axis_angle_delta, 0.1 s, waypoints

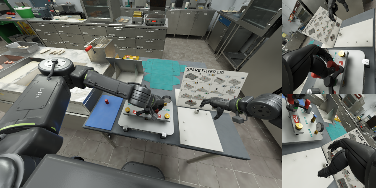R 442 -292 1001, 0 0 -100, 82 58 0, 70, tips 13 -2 105, 20 80 106, 5 81 105, -8 33 56, -18 33 50. L 398 -22 1006, 0 -1 -100, -74 67 -1, 18, tips 12 -24 104, 20 -54 106, 5 -55 105, -9 -36 47, -18 -36 43. Base. Camera 130 12 1435, 64 12 -76, 18 -98 0

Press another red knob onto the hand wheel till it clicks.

right position: 0.0 0.0 0.0; rotation: -0.96 -0.27 -0.01 0.1; gripper: 6.9; thumb: 0.0 0.0 0.0; index: 0.0 0.0 0.0; middle: 0.0 0.0 0.0; ring: 0.0 0.0 0.0; little: 0.0 0.0 0.0
left position: 0.0 0.0 -0.7; rotation: -1.00 0.02 0.10 0.2; gripper: 0.4; thumb: 0.2 -2.7 -1.2; index: -0.2 1.5 -0.5; middle: -0.1 1.4 -0.6; ring: 0.0 0.0 0.0; little: 0.0 0.0 0.0
base: 0.0 0.0 0.0
